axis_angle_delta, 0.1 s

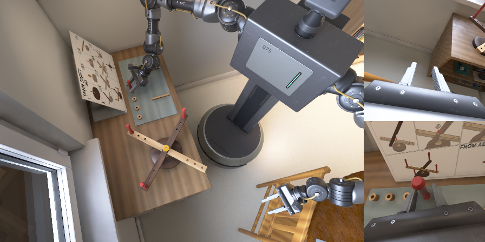R 439 -582 59, 70 -25 -67, -34 -94 0, 37. L 466 341 151, 68 -31 -67, -42 -91 0, 41. Base. Camera 730 47 1142, -29 -23 -93, -67 75 2

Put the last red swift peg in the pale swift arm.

right position: -0.1 0.0 0.0; gripper: 0.0
left position: 0.0 0.0 0.0; rotation: 0.56 0.71 0.42 0.1
base: 0.0 0.0 0.0
